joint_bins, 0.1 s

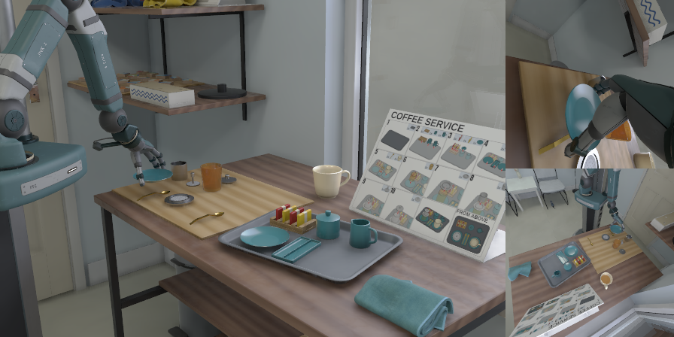R joints -77 31 135 -28 -24, 160 446 62, 27 7 -96, -11 99 4, 96, tips 15 -18 120, 22 110 121, 5 111 123. Torso joints 623. Base. Camera 1081 -980 586, -37 88 -29, 93 38 -2

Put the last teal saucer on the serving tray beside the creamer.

139 127 129 128 128 255 128 128 128 128 128 128 128 128 128 128 128 128 128
